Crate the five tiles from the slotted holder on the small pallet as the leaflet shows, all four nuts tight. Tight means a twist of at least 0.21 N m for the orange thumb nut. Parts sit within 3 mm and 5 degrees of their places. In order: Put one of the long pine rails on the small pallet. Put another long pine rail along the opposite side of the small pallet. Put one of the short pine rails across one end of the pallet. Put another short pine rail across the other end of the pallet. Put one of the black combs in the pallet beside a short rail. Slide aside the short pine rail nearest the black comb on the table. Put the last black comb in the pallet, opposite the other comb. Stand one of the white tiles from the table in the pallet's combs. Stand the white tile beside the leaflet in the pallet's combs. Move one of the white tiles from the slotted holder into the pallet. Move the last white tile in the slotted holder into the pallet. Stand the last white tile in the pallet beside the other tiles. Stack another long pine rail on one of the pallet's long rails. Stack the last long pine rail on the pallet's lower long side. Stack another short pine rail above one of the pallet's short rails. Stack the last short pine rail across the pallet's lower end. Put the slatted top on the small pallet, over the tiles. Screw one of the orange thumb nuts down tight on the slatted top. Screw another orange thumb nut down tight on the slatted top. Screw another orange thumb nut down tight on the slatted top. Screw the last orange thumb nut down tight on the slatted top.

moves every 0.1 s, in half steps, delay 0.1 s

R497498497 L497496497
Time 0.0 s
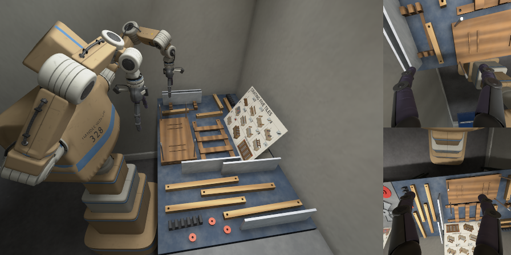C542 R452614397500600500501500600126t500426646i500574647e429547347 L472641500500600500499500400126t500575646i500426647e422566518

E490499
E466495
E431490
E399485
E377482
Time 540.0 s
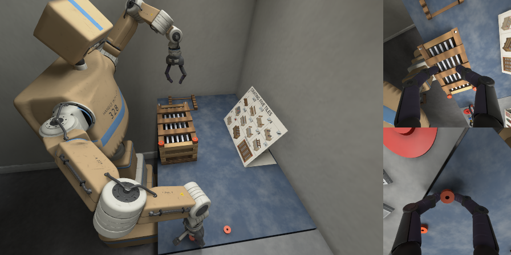C542 R506691307501600501436500577022t500480646i500520646e463590292 L482614475500600500598500479034t500526646i500475646e436536507

R496420502
R498414500
R498412502
R498412502
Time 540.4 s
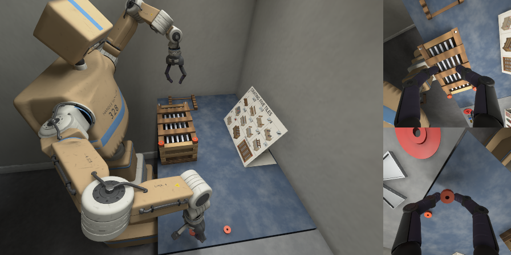C542 R506674307501600501436500577022t500480646i500520646e459583289 L482614475500600500598500479034t500526646i500475646e436536507

R498412502e496450504
R498414502e499444510
R498416502e497446510
R496430502e497456510
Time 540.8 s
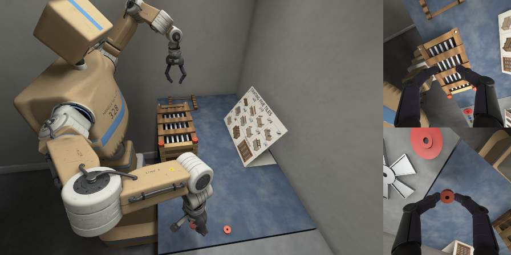C542 R506657307501600501436500577022t500480646i500520646e457573289 L482614475500600500598500479034t500526646i500475646e436536507

R496446502
R496472502
R498488502
hold
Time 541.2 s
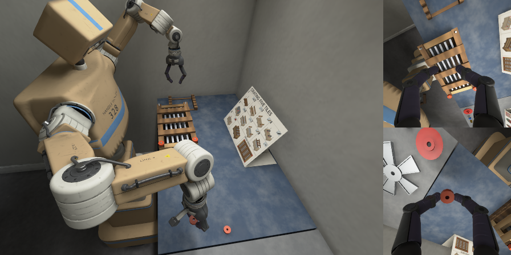C542 R506651307500600501436500577022t500480646i500520646e457569289 L482614475500600500598500479034t500526646i500475646e436536507

hold
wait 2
B500500503
B500501510
B501502522
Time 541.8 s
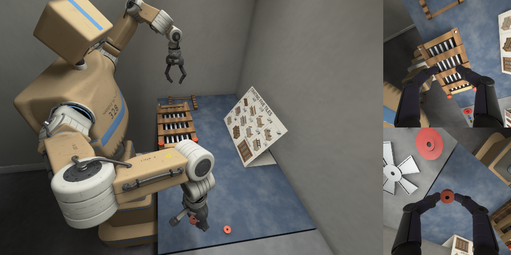C542 R507651308500600501436500577022t500480646i500520646e458569290 L482614476500600500598500479034t500526646i500475646e435536507

B501503534
B502505546
B502506555
B502507565
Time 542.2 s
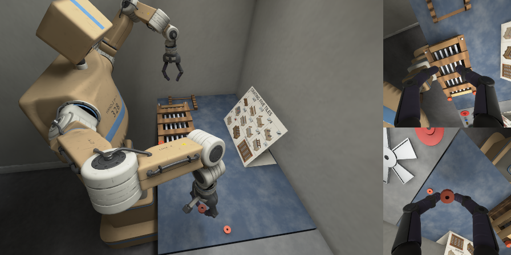C542 R517651321500600501428499569022t500481646i500520646e473569301 L475614486500600500599500490034t500526646i500475646e423536513

B502507572
B502508578
B502508580
B503508583
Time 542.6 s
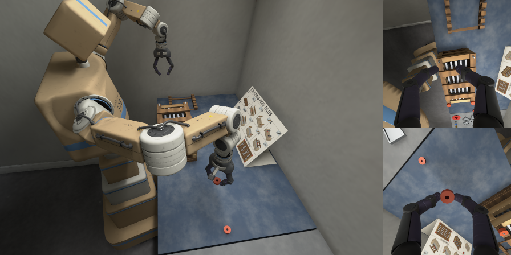C542 R533651351500600501415499553022t500481646i500520646e494569323 L458614504500600500599500510034t500526646i500475646e401536520

B503508584
B503508581
B502508576
B502508572
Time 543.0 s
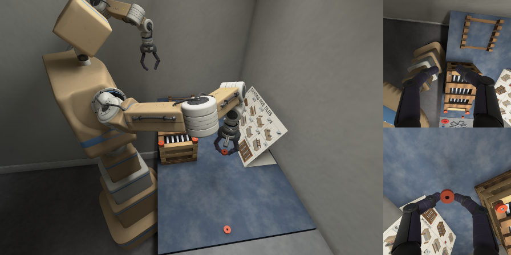C542 R544651389500600500405499532022t500481646i500520646e513569351 L436614520500600500594500533034t500526646i500475646e377536522

B502507564
B502505555
B501504546
B501503534
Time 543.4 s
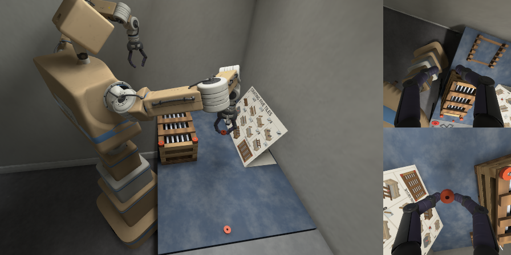C542 R546651418500600500401500515022t500481646i500520646e521569374 L416614528500600500587500549034t500526646i500475646e359536520

B501502521
hold
hold
hold
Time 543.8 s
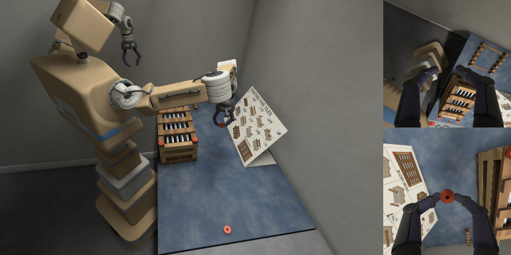C542 R545651426500600500400500510022t500481646i500520646e523569379 L410614529500600500584500554034t500526646i500475646e355536519

hold
hold
hold
R483496517500476500500
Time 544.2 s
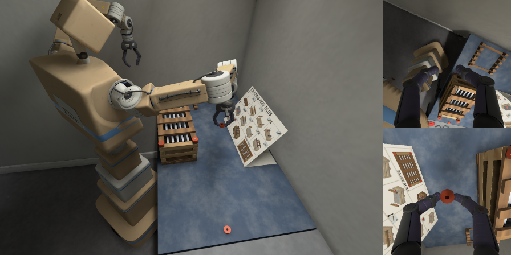C542 R545651426500600501401500510022t500481646i500520646e523569379 L410614529500600500585500553034t500526646i500475646e355536519

R467496538500448500500
R448496563500416500500
R435496581500392500500
R427496593500378500500e485476585
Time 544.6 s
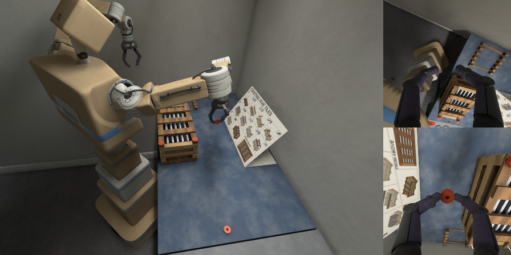C542 R537651438499600500410500457022t500480646i500520646e522566388 L411614529500600500585500553034t500526646i500475646e355536519

R427496590502378501500e478476589
R428496589502380501500e472478590
R428496589502378501500
R428496589500380500500
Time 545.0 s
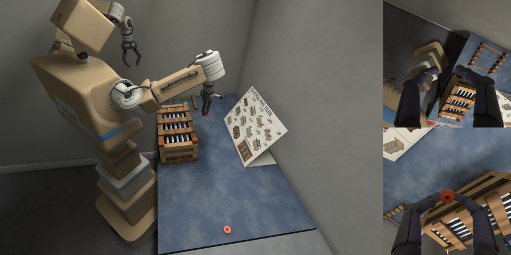C542 R522651456499600499474499403022t500480646i500520646e516561406 L410614529500600500585500553034t500526646i500475646e355536519

R427496590500376500500
R427496590500376500500
R426498589502376501500e441502589
R428498586502380501500
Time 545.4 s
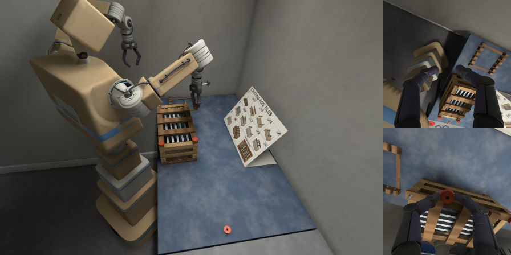C542 R508650475500600498558498418022t500480646i500520646e505559425 L410614529500600500585500553034t500526646i500475646e355536519

R432496584502382501500e431510580
R443496569501400498500e435510566
R458498548501426498500
R478498526503460500500
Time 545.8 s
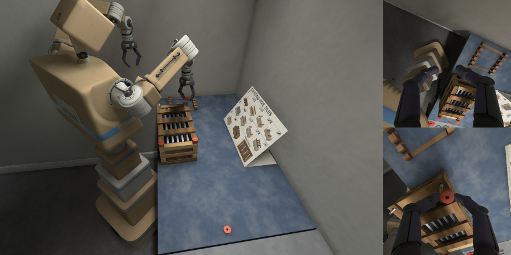C542 R496651490502600498597498475022t500480646i500520646e493561438 L410614529500600500585500553034t500526646i500475646e355536519

R492496506502486501500
hold
hold
hold
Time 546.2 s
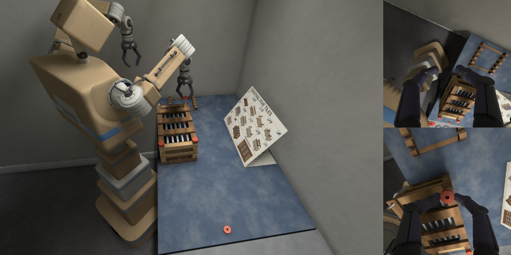C542 R495650491501600499598498482022t500480646i500520646e491560439 L410614529500600500585500553034t500526646i500475646e355536519

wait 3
R501498496
R502500494
hold
R498498496
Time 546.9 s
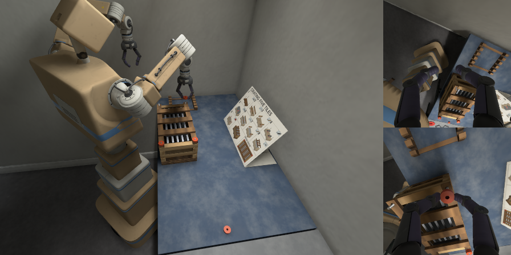C542 R495651491501600499598498481022t500480646i500520646e492561439 L410614529500600500585500553034t500526646i500475646e355536519

hold
R498498496500496500500
R498504496500480500500
R500508494501460498500
R500512494501450498500
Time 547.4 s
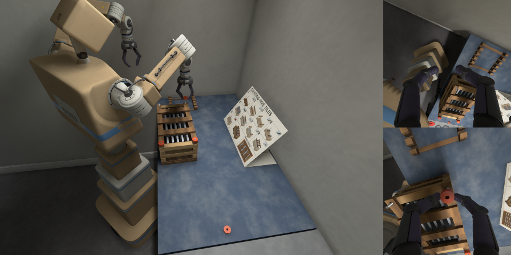C542 R495652491501600499600498490022t500480646i500520646e492560439 L410614529500600500585500553034t500526646i500475646e355536519

R500512494503452500500
R500508494502468501500
hold
R498496496500498500500
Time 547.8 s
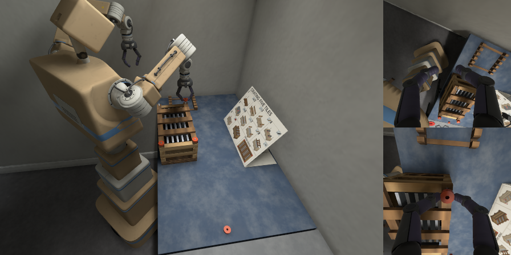C542 R495654491502600500598498519022t500480646i500520646e492560438 L410614529500600500585500553034t500526646i500475646e355536519

hold
hold
R500498497
hold
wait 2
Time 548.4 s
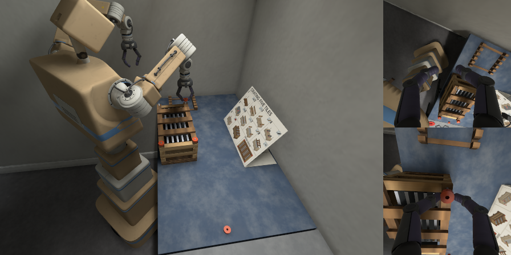C542 R495654491502600500598498518022t500481646i500519646e492560438 L410614529500600500585500553034t500526646i500475646e355536519

Rt500515494i500477490
R498500499t500517493i500475489
R498502499
R498502499i500475489
R500502497
hold
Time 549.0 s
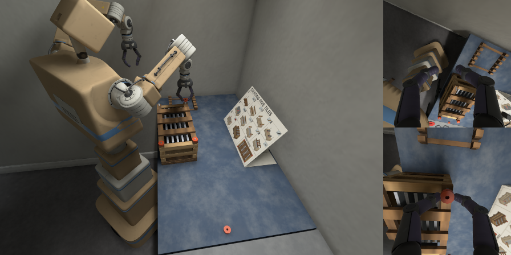C542 R495655491502600500598498518021t500481645i500519646e492560438 L410614529500600500585500553034t500526646i500475646e355536519

R500500497
R497500497
R498500496
hold
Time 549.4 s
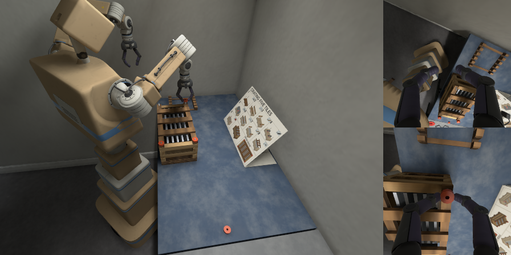C542 R495655491502600500598498518021t500481645i500519646e492561439 L410614529500600500585500553034t500526646i500475646e355536519

R501500496
R500500497
R500502497
R497504497
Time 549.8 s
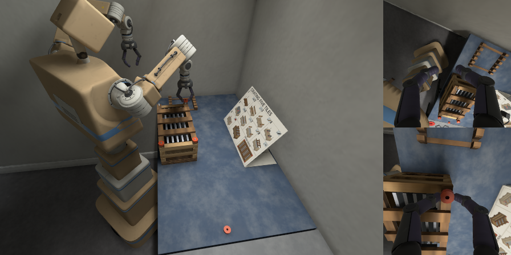C542 R495656491502600500598498518021t500481645i500519646e493561439 L410614529500600500585500553034t500526646i500475646e355536519

R498506496
R500508497
R500506497
hold
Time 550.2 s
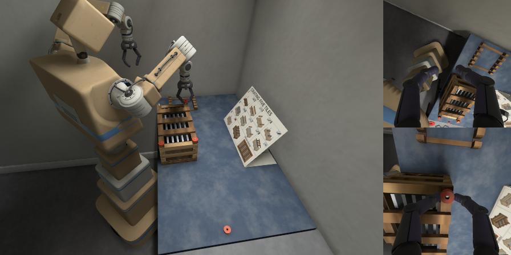C542 R495658491502600500598498518021t500481645i500519646e493562439 L410614529500600500585500553034t500526646i500475646e355536519

R498498496
hold
R498498496
Rt500513495i500479492
Rt500510497i500483494
R498498496500524500500t500509497i500485495
R498498496500566500500t500507498i500487496
